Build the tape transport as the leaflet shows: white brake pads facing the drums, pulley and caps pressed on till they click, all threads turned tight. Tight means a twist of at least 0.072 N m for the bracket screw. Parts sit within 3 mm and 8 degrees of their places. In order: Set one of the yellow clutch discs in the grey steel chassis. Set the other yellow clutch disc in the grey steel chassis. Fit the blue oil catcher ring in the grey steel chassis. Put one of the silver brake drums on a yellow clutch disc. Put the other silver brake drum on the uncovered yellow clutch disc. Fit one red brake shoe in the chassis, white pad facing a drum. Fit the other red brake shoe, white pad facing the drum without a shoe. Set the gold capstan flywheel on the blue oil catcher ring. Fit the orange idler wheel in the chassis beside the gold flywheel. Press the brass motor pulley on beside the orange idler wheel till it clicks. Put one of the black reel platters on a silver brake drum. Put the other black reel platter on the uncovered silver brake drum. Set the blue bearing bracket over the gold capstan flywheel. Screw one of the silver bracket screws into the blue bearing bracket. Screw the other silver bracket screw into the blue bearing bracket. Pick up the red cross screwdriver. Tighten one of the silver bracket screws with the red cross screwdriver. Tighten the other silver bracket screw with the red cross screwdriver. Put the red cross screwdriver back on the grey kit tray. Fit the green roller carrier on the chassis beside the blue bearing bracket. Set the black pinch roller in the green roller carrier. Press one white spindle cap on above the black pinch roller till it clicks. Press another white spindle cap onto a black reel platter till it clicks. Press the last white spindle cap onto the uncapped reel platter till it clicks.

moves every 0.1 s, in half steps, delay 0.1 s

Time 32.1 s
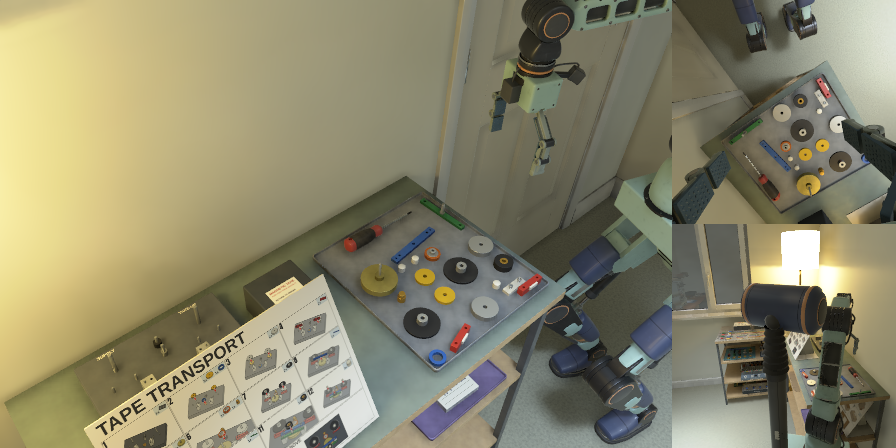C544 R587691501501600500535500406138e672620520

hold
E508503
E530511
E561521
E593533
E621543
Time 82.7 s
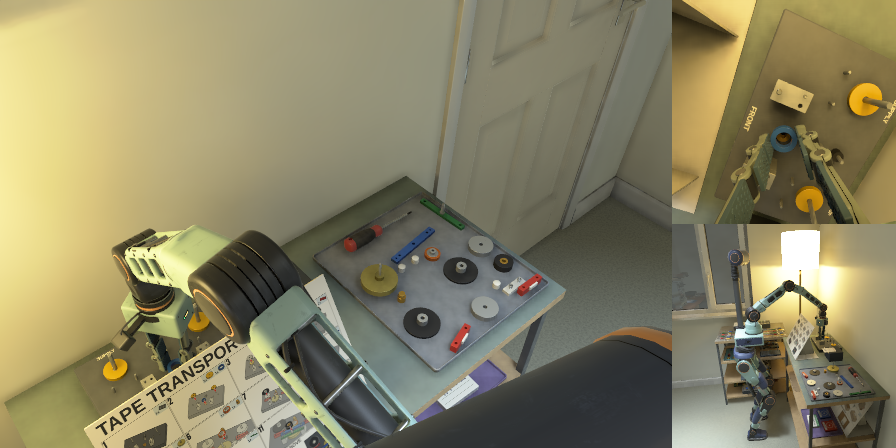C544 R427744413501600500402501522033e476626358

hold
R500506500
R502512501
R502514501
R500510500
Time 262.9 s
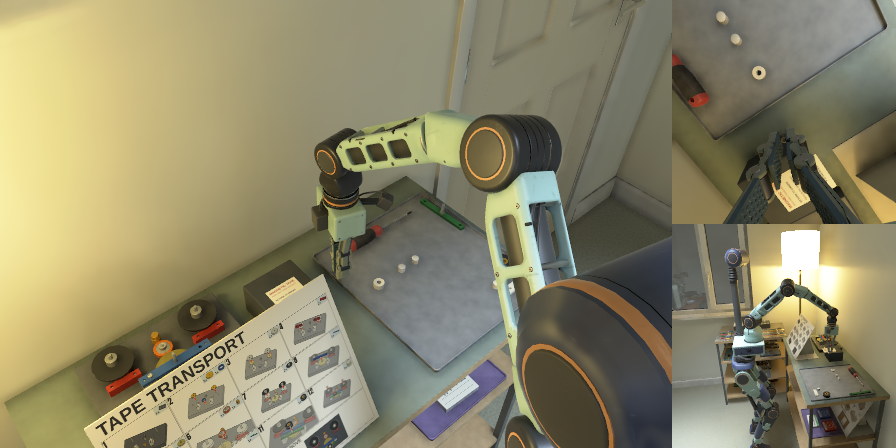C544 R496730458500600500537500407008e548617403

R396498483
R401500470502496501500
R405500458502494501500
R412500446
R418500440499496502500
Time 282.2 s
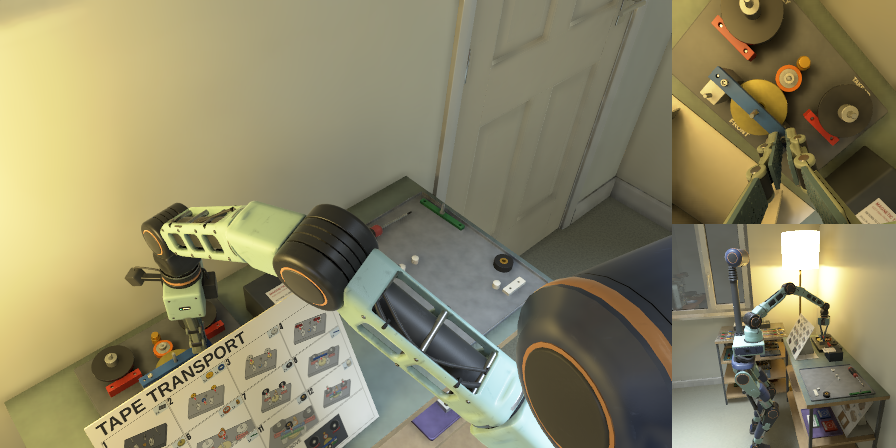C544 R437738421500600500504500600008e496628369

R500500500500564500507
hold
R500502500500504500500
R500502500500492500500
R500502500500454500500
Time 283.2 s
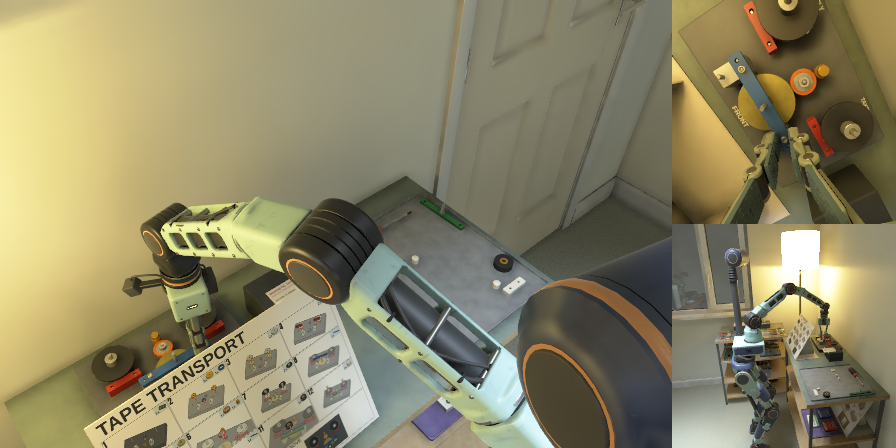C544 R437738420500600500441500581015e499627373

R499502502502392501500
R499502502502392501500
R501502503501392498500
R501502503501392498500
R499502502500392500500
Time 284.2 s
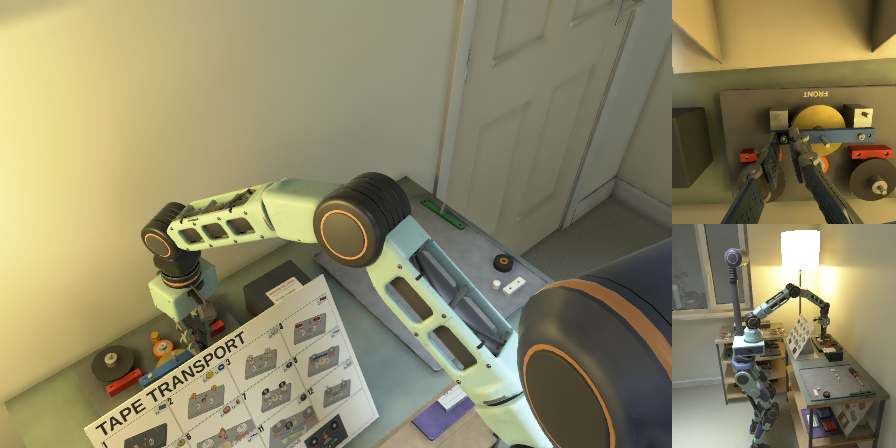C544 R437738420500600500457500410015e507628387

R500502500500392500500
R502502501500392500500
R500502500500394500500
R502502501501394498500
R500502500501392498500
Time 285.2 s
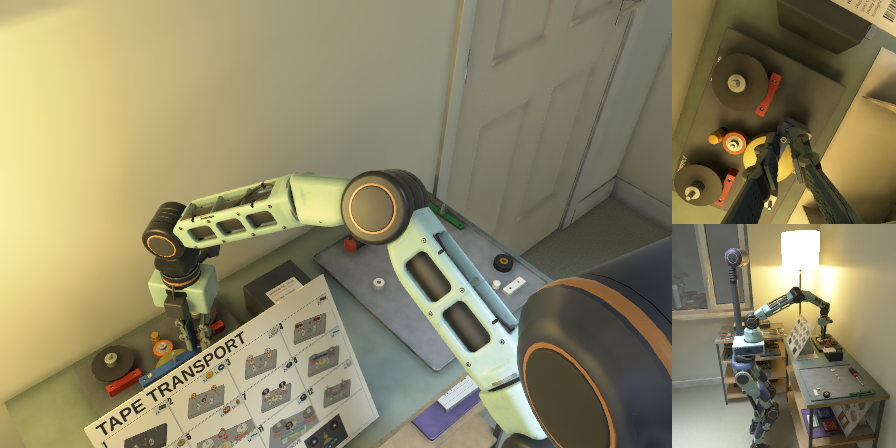C544 R437738420500600500600500503015e515635399

R499502502502392501500
R499502502500398500500
R500502500500436500500
R500502500500478500500
hold
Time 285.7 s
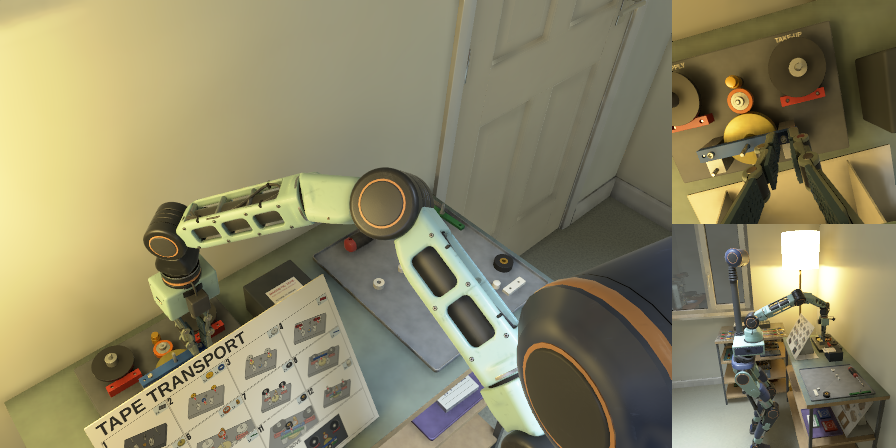C544 R437738420500600500575500566015e517637402

R500502500500500500500
R500502500500500500493
R500502500500500500485
hold
hold
hold
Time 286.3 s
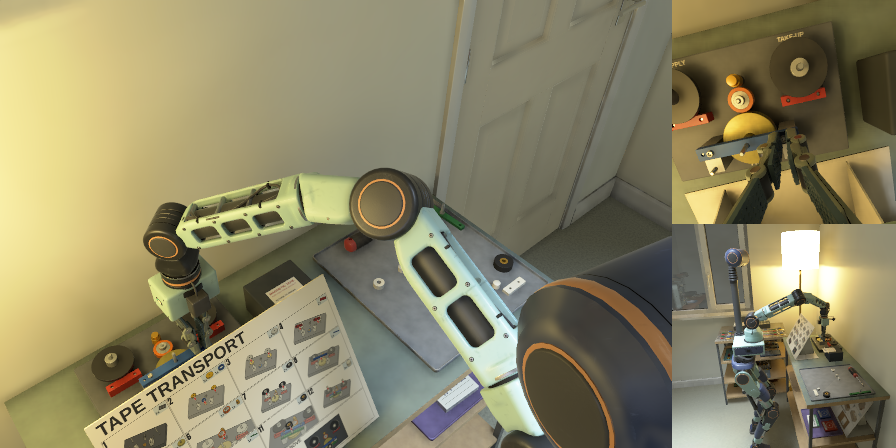C544 R437738420500600500575500567008e517638402

hold
R499500502500508500500
R499500502500546500500
R500500500500588500500
R500500500500606500500e491486485
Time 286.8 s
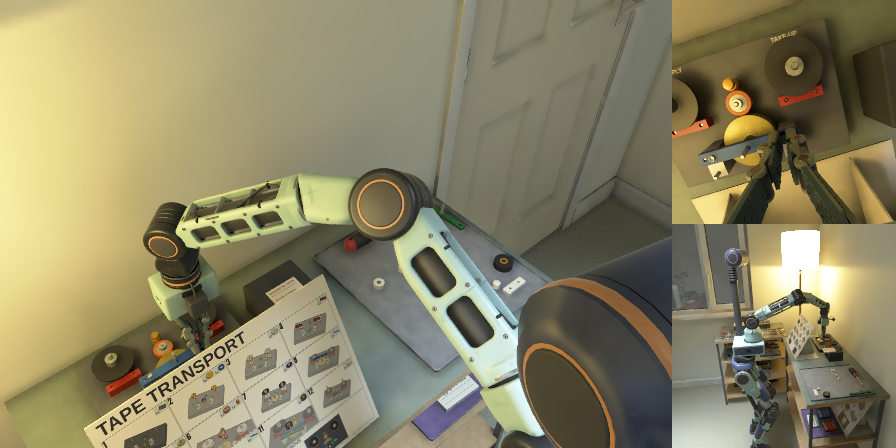C544 R437738420500600500588500547008e516636401

R500500500500606500500
R499500502500608500500
R499500502500610500500
R500500500502608501500
R500500500502608501500
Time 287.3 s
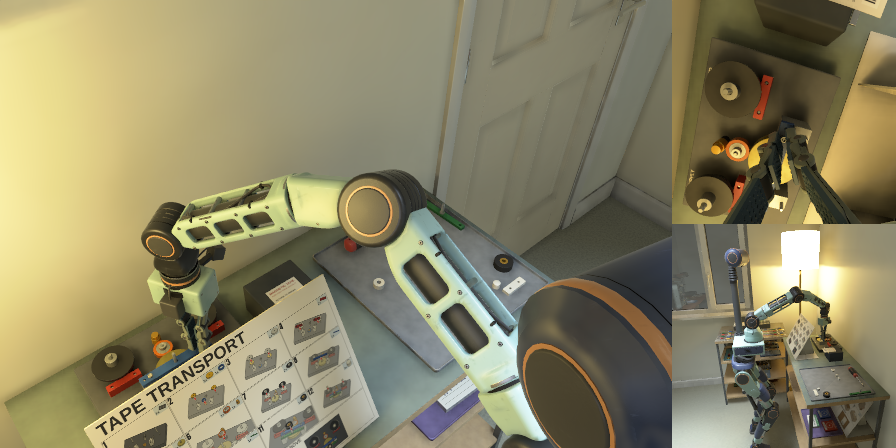C544 R437738420500600500586499449008e513632395

R500500500499610502500
R500500500499608502500
R500500500500608500500
R500502500500608500500
R500502500500608500500e486496483
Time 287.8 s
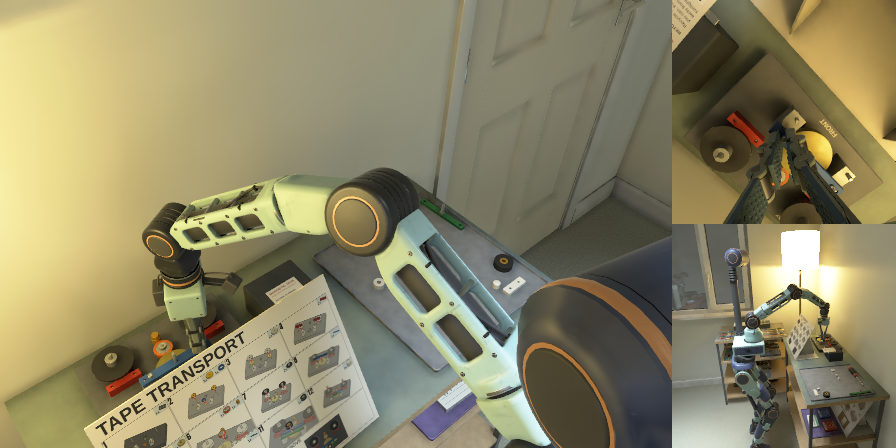C544 R437738421500600500501500400008e509629389

R500502500500608500500
R500502500498608499500
R500502500500608500500
R500502500500610500500
R501502498499608502500
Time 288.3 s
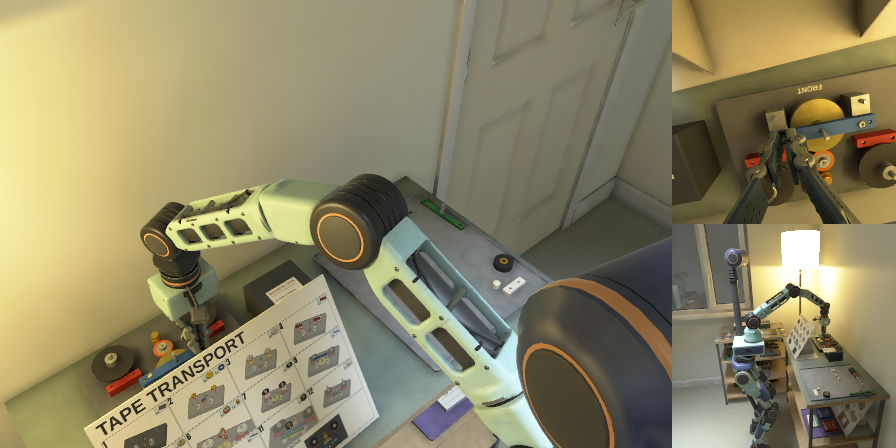C544 R437738421500600500415500448008e505627383

R500500500499608502500
R500500500500608500500
R500500500500608500500
R498500499501608503500
R498500499502610501500
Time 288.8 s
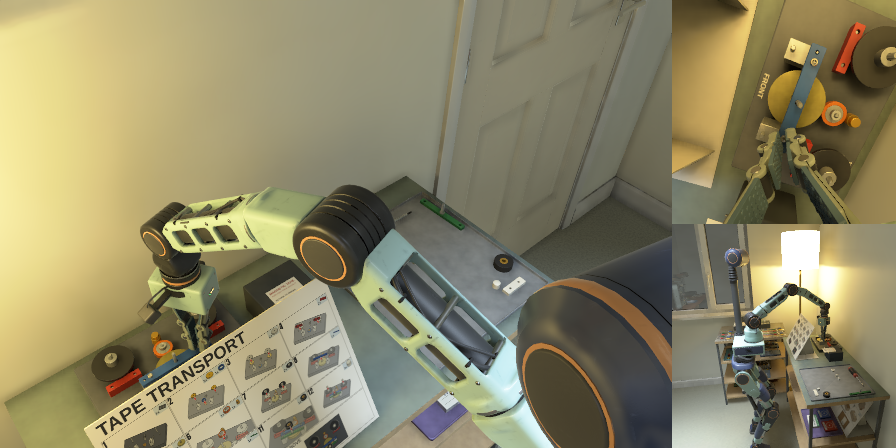C544 R437738421500600499411501546008e500627376

R498500499500608500500
R498500499499608502500
R498500499500608500500
R498500499500608500500
R498500499500600500510
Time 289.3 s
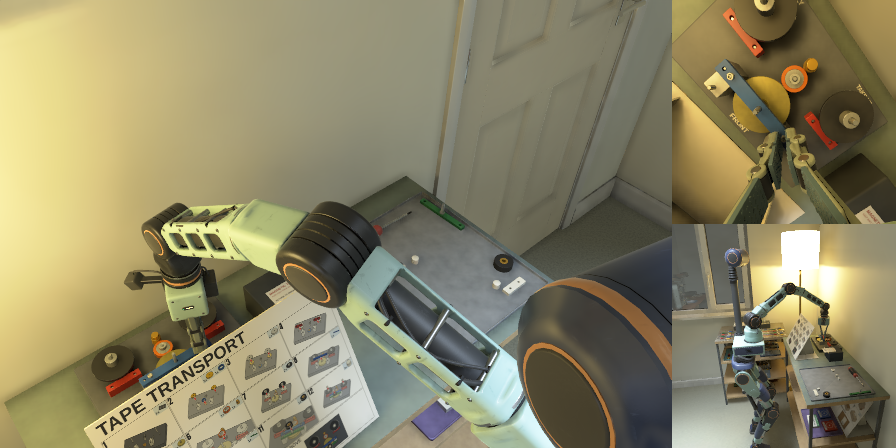C544 R437738421500600499494501600008e496628369

R498500499502562501507
R500500500502522501500
hold
R501502503500492500500
R500502500500454500500
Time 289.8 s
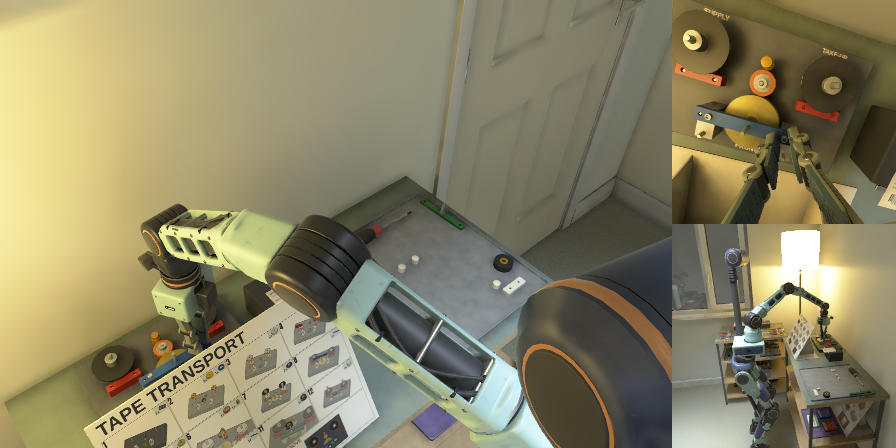C544 R437738421500600500531500595015e495628367

R500502500501414498500e517494525
R502502501501394498500
R502502501500392500500
R500502500500392500500
R500502500501392498500
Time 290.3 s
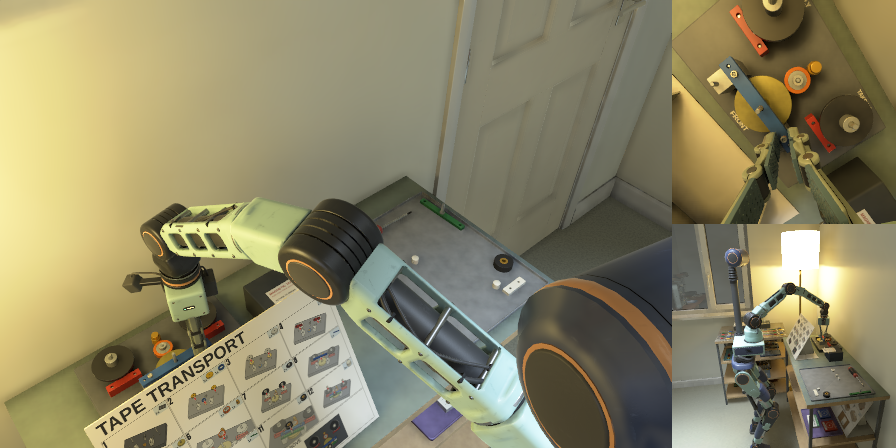C544 R437738420500600500450500586015e499627374

R501502503501392498500
R501502503500392500500
R500502500498392499500
R498502499500392500500
R497502501500392500500
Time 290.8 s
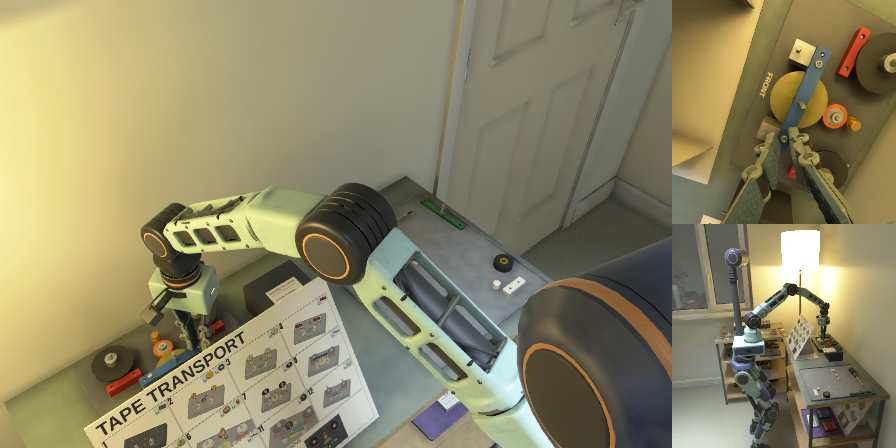C544 R437738421500600500400500502015e503627380

R500502500500392500500
R500502500500392500500
R500502500500392500500
R499502502501392498500
R499502502501390498500
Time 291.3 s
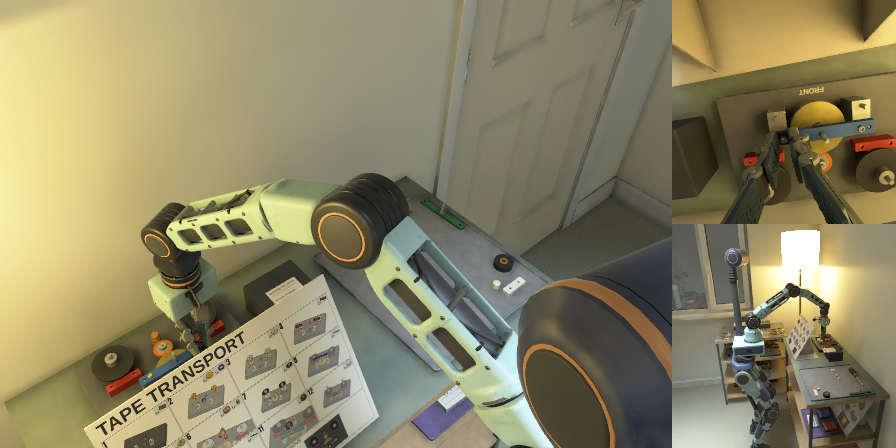C544 R437738420500600500447500415015e507628387

R500502500500390500500
R502502501500392500500
R502502501500392500500e520512529
R501502498500390500500
R500502500501392498500
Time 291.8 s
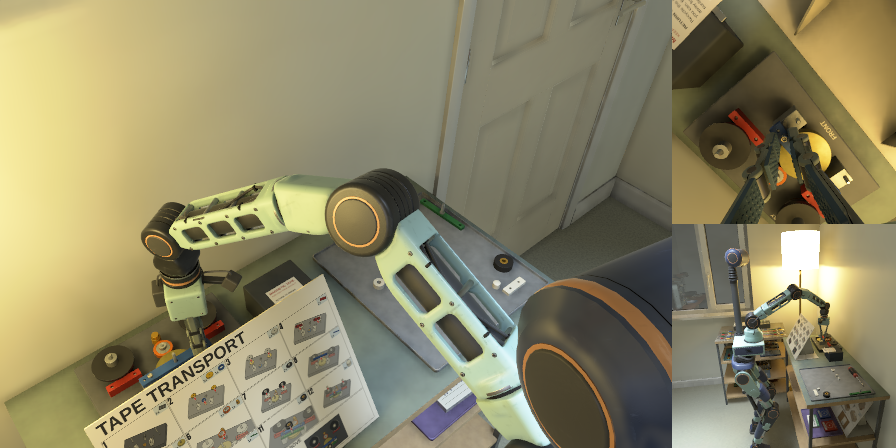C544 R437738420500600500546500411015e512631394

R500502500501392498500
R500502500500390500500
R502502501500392500500
R500502500500392500500
R499502502500392500500
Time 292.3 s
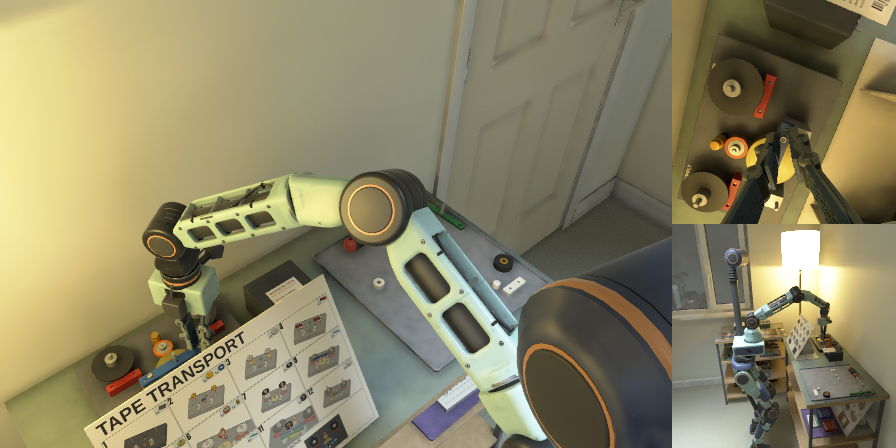C544 R437738420500600500600500493015e515635399

R499502502502392501500e513520524
R500502500502400501500
R501502498500438500500
R500502500500480500500
hold
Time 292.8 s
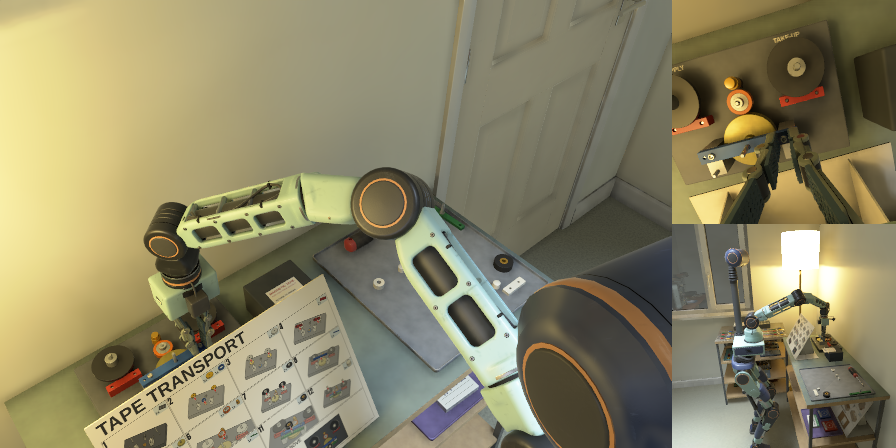C544 R437738420500600500575500566015e518638403

R500502500500500500500
hold
R500502500500500500485
hold
hold
hold
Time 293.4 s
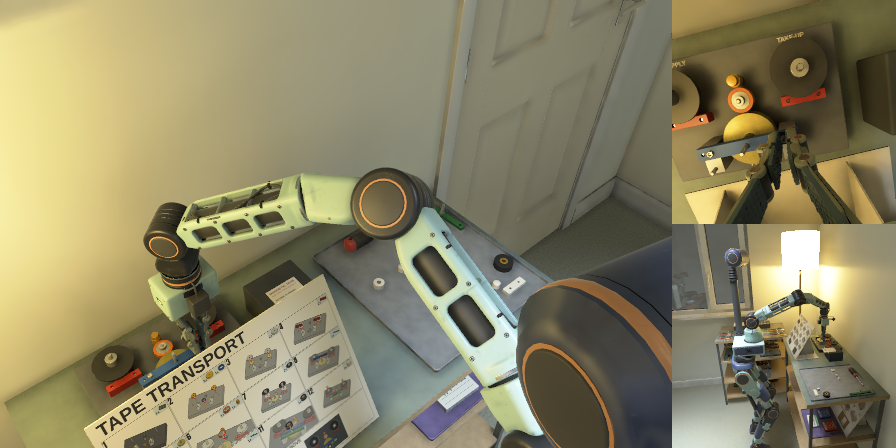C544 R437738420500600500575500567008e518638403

hold
hold
R500500500500508500500
R500500500500546500500
R500502500500586500500
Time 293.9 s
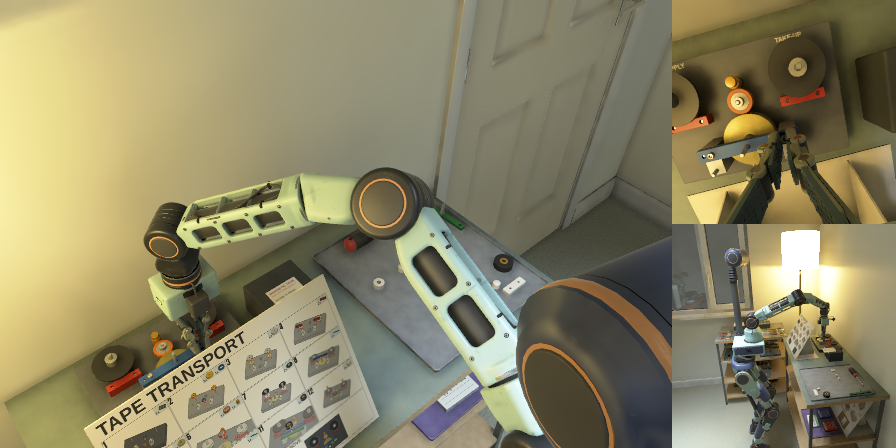C544 R437738420500600500584500555008e517637402

R500502500500604500500
R500502500500608500500
R500502500500608500500
R500502500500608500500
R500502500500608500500
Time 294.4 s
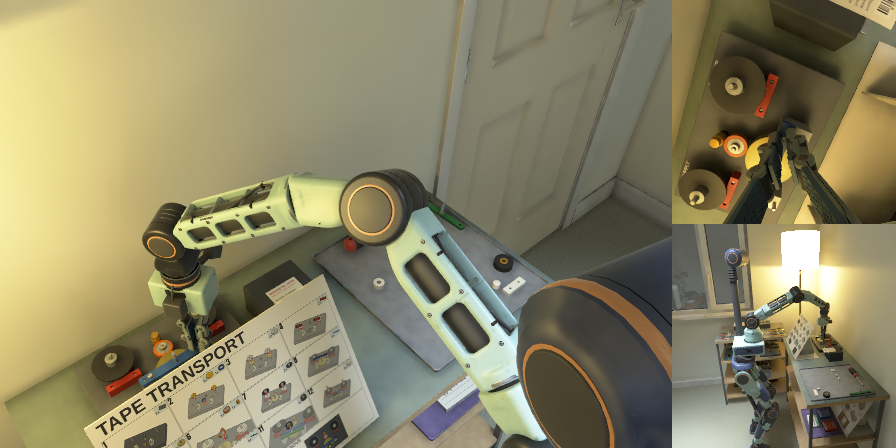C544 R437738420500600500591500457008e513633396

R500502500500608500500e490490484
R500502500499608502500
R500502500499608502500
R500502500500608500500
R500502500498608499500
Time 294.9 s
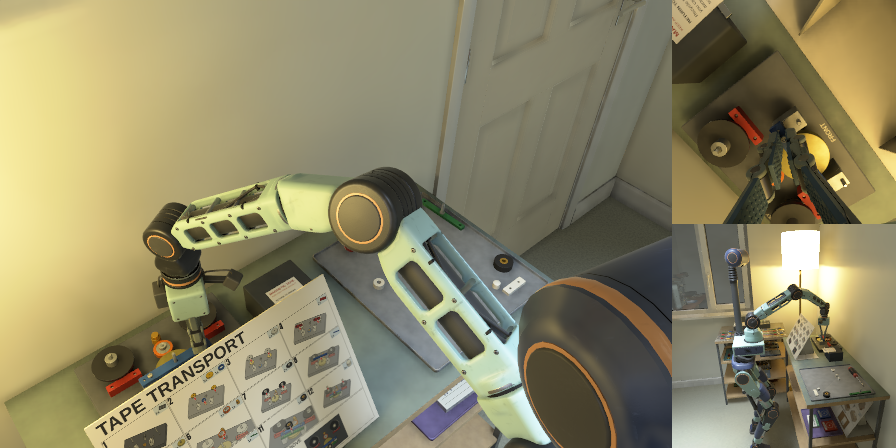C544 R437738420500600500511500401008e510629391

R500502500500608500500
R500502500500608500500
R500502500500608500500
R500502500500608500500
R500502500500610500500
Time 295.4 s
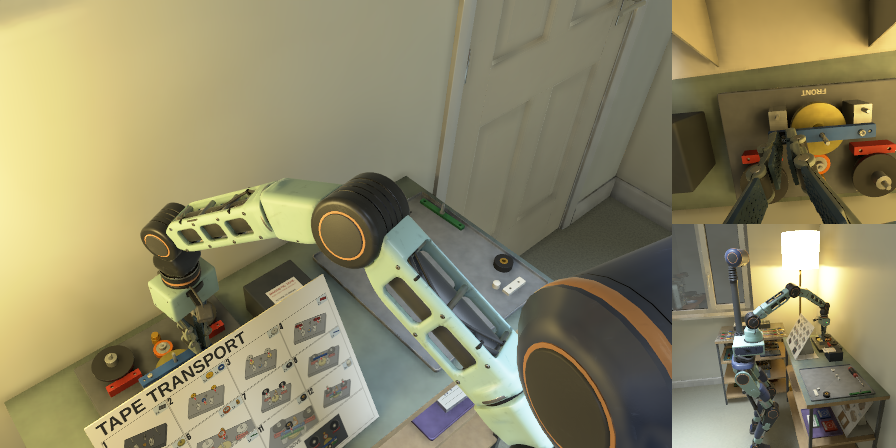C544 R437738421500600500420500440008e506627384

R500500500500608500500
R500500500500608500500
R500500500499608502500
R500500500500610500500
R500500500500608500500
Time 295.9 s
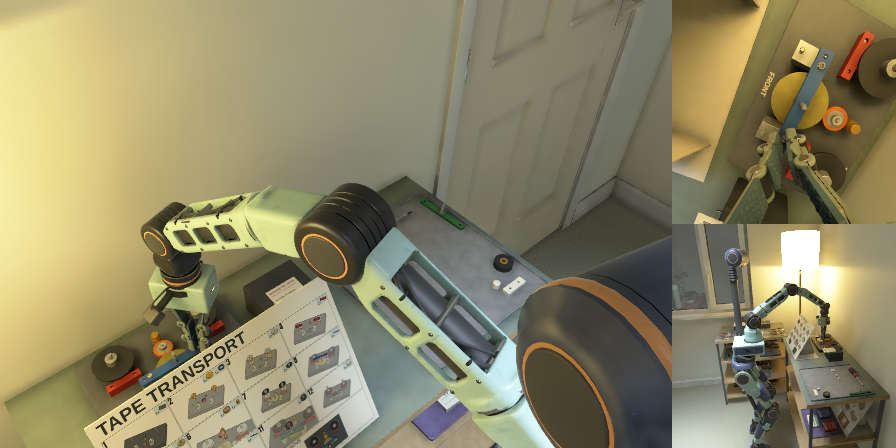C544 R437738421500600499407500537008e501627377

R500500500502608501500e488500479
R500500500502608501500
R500500500500608500500
R498500499500610500500
R498500499500608500500
